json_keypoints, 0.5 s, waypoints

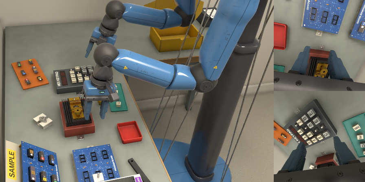R 397 -194 137, 33 -3 -94, -85 43 -31, 64. L 472 148 140, 17 5 -98, 98 4 17, 43. Base. Camera 633 949 895, -28 -73 -62, -95 29 8
{"right": {"points": [357.7, -190.7, 249.7, 432.8, -212.1, 149.5, 362.0, -176.3, 123.6]}, "left": {"points": [452.2, 142.1, 258.7, 503.3, 149.7, 145.8, 441.0, 147.0, 135.2]}, "base": [0.0, 0.0, 0.000]}

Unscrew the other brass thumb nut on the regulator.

{"right": {"points": [339.4, -243.7, 255.7, 431.1, -241.6, 167.0, 354.6, -257.3, 129.8]}, "left": {"points": [514.7, 65.7, 243.7, 541.0, 84.2, 123.8, 488.5, 48.9, 123.6]}, "base": [-0.2, 0.0, 0.000]}
